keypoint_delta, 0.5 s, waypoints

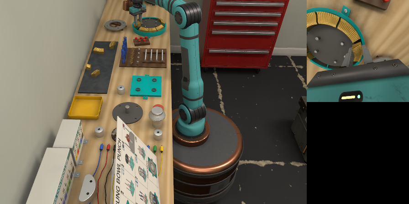R -98 987 1918, 0 100 0, -78 0 -62, 26. Camera 1061, 1 67 74, 100 -1 0

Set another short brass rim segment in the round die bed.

R499500498480499485519499516
